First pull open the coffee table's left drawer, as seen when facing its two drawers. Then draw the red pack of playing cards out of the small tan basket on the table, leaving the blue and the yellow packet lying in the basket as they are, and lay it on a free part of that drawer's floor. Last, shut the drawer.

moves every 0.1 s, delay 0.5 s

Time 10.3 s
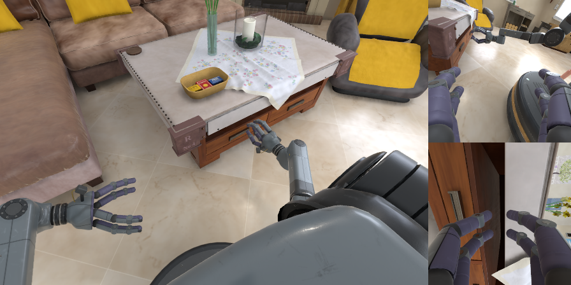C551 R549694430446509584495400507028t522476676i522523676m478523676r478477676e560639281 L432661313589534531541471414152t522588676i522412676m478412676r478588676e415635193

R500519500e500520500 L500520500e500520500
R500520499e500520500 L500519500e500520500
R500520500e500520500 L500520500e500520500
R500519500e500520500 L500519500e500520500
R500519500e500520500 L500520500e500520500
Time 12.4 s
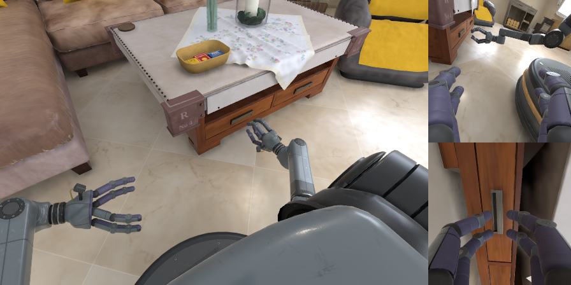C551 R549692430446509584495400507028t522476676i522523676m478523676r478477676e560639280 L432659313589534531541471414152t522588676i522412676m478412676r478588676e414635193

R489501519
R491501515
R493501510
R496500506
R498500503
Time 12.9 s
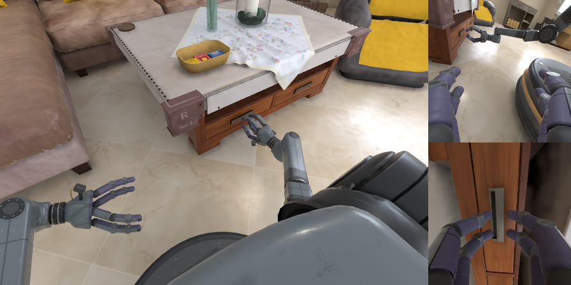C551 R544693441445508583496400507028t522476676i522523676m478523676r478477676e558636293 L432659313589534531541471414152t522588676i522412676m478412676r478588676e414635193

hold
hold
R500499501t500504500i500495500m500495500r500503501
Rr500504501
Rt500505500i500494500m500494500
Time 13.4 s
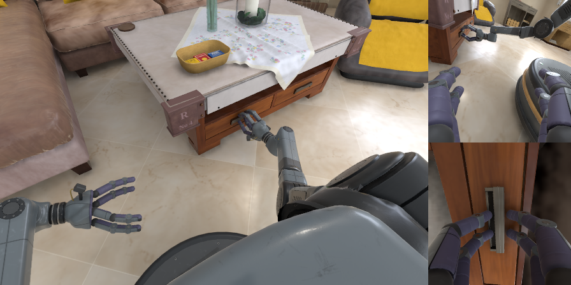C551 R539694448445508583495400507028t522477676i522523676m478523676r478477676e556633302 L432659313589534531541471414152t522588676i522412676m478412676r478588676e414635192

Rt500504500i500499500m500499500r500505500
Rt500504500r500506499
Rt500499500r500502499
Rt500507497i500486495m500486495r500511496
Rt500514493i500474489m500474489r500522490
Rt500521490i500467484m500467484r500531485
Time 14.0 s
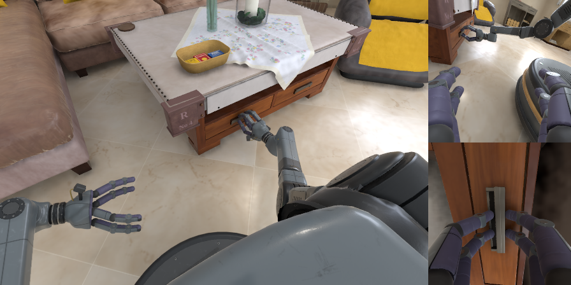C551 R539694448446509583495400508021t522480676i522520676m478520676r478479676e556633302 L432659313589534531541471414152t522588676i522412676m478412676r478588676e414635192

R502500498i500470485m500470485
R503500495
R505500492
R507500489r500531485
R510501485
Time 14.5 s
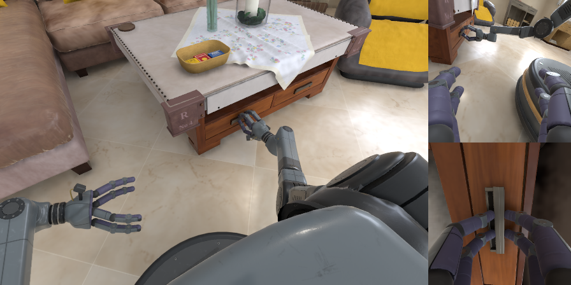C551 R539694449445509583495400507015t522483675i522517675m478517675r478483676e556633302 L432659313589534531541471414152t522588676i522412676m478412676r478588676e414635193

R512501482
R514500479
R515500478
R516500476
R516500475
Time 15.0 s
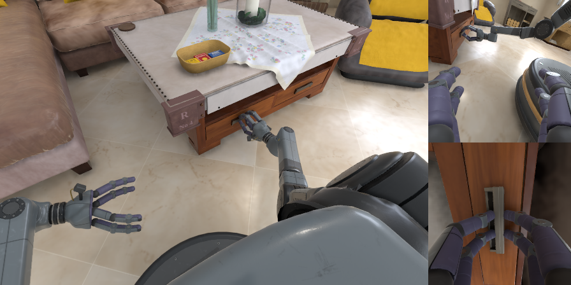C551 R540694447446509583495400507014t522483675i522516675m478516675r478483676e556633300 L432659313589534531541471414152t522588676i522412676m478412676r478588676e414635192

R518500473e510506472
R520500471e511505471
R521500468e509504470
R522500467
R523500466
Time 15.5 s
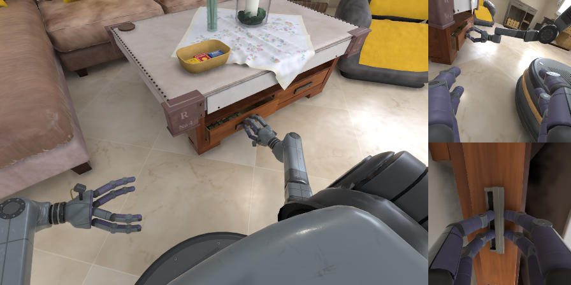C551 R546694438446509583495400507014t522483675i522516675m478516675r478483676e558637291 L432659313589534531541471414152t522588676i522412676m478412676r478588676e414635192

R523500466
R523500466
R522500467
R521500468
R520500470
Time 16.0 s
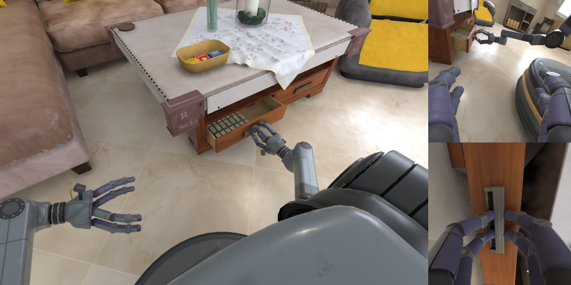C551 R555693424446509583495400507014t522483675i522516675m478516675r478483676e562639278 L432659313589534531541471414152t522588676i522412676m478412676r478588676e414634192

R519500472
R517500474e507497481
R516500476
R515500478
R513500481
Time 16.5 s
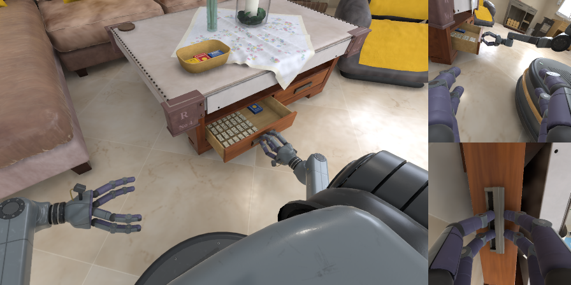C551 R564693409445509583495400507014t522483675i522516675m478516675r478483676e564639265 L432659313589534531541471414152t522588676i522412676m478412676r478588676e414635192

R512500482
R511500484
R510500486
hold
hold
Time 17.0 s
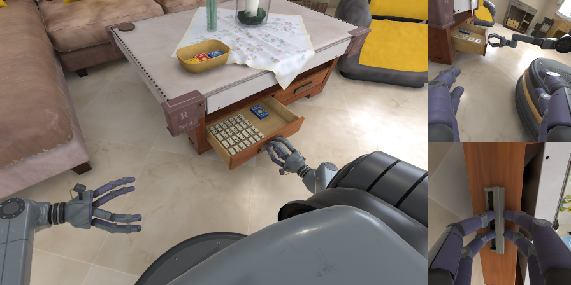C551 R571694399445509583495400507014t522483675i522516675m478516675r478483676e567638257 L432659313589534531541471414152t522588676i522412676m478412676r478588676e414635192

R505500494
hold
Rt500498499i500497498m500497497r500505497
Rt500489500i500505499m500505499r500495499
Rt500490499m500505499r500495499
